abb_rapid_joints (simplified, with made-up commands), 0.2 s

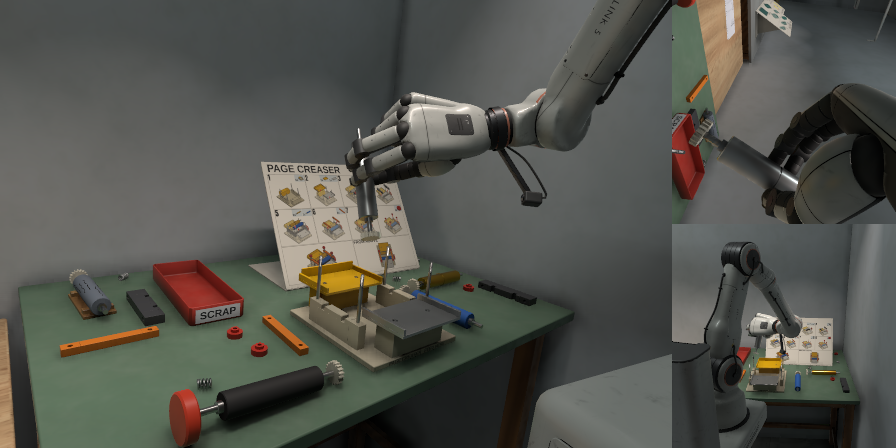R joints 19 15 127 65 86 132, 613 78 279, 82 34 -46, -27 94 21, 25, tips 22 44 176, 33 90 178, 9 90 177, -14 61 79, -31 60 72. Torso joints 569. Base. Camera 14 437 335, 87 -45 -20, -44 -89 8
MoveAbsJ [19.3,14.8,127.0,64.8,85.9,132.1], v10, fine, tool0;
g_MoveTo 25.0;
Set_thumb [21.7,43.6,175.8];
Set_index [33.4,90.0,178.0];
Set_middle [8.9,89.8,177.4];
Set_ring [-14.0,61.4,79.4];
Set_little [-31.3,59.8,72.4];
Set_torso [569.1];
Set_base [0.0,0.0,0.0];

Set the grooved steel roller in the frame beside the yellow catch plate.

MoveAbsJ [19.6,14.8,130.3,71.2,85.3,134.5], v150, fine, tool0;
g_MoveTo 10.5;
Set_thumb [24.1,79.6,161.9];
Set_index [30.5,69.2,170.9];
Set_middle [7.4,72.7,169.8];
Set_ring [-14.2,61.7,79.1];
Set_little [-30.8,59.8,72.4];
